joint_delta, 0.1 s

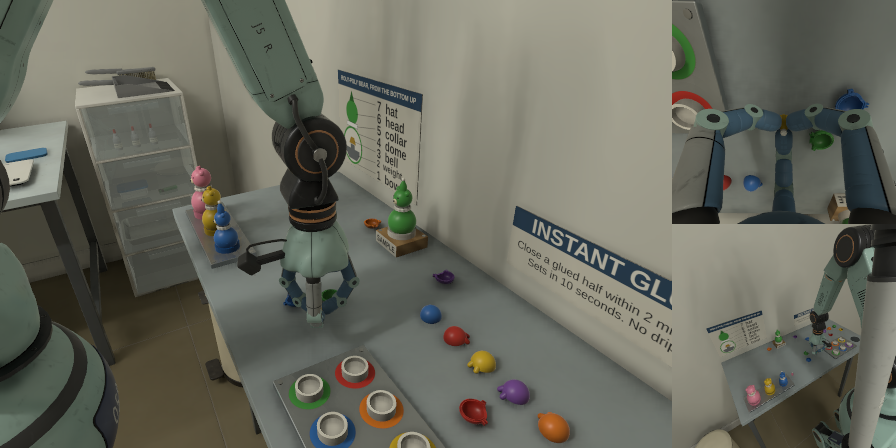R joints 6 20 130 2 21 -68, 334 -42 827, -1 -1 -100, 49 87 -1, 7, tips 0 -12 133, 10 6 133, -10 5 133. Torso joints 239. Base. Camera 145 -501 1239, 38 79 -47, 89 -45 -4

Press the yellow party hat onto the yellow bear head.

R467463509485528547493t500508494i489493491m511493490
